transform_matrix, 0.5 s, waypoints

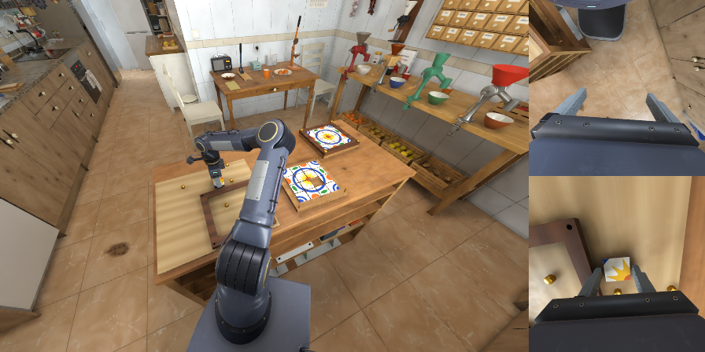R 315 -586 35, 0 0 -100, 50 -87 0, 56. L 406 183 323, 0 0 -100, 0 100 0, 110. Base. Head -79 47. Camera -13 -80 666, 13 -67 -73, -98 -20 0
right matrix: 0.867 0.498 0.001 0.315 0.498 -0.867 0.004 -0.586 0.002 -0.003 -1.000 0.035; gripper: 0.056
left matrix: -1.000 0.000 -0.002 0.406 0.000 1.000 0.001 0.183 0.002 0.001 -1.000 0.323; gripper: 0.110
base: 0.000 0.000 0.000
head: -1.373 0.820

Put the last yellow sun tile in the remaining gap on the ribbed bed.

right matrix: 0.872 0.490 -0.007 0.315 0.490 -0.872 0.001 -0.586 -0.006 -0.004 -1.000 0.030; gripper: 0.039
left matrix: -1.000 0.000 -0.001 0.406 0.000 1.000 0.002 0.183 0.001 0.002 -1.000 0.323
base: 0.000 0.001 0.001
